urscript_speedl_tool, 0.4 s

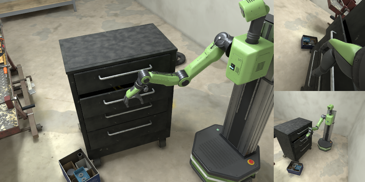R -50 1103 1229, 18 98 4, -98 18 -3, 82, tips 15 -2 124, 21 95 125, 4 95 126, -13 96 122. Camera 1200, -2 63 78, 100 3 0

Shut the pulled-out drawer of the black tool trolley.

speedl(in_tool([-0.083, 0.039, 0.004, -0.11, 0.02, 0.19]), a=5)
rq_move(37)
set_thumb([0.000, 0.000, 0.000])
set_index([0.000, 0.000, 0.000])
set_middle([0.000, 0.000, 0.000])
set_ring([-0.002, -0.001, -0.002])
